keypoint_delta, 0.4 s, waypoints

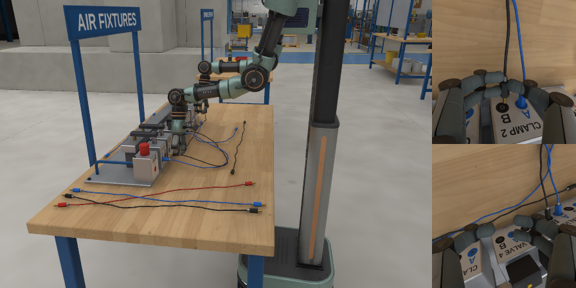R -79 493 1678, -10 96 -28, -36 -30 -88, 23, tips 0 -21 129, 12 20 131, -12 20 131. L -157 543 1257, -3 97 -24, -14 -24 -96, 4, tips 0 12 129, 12 -8 131, -12 -10 131. Base. Camera 584, 0 37 93, 100 1 0

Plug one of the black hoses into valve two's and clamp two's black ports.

R501500500497498496501501504t500500500i500500500m500501500 L499506500499501505498499497t500475479i500522485m500523484 B500500500
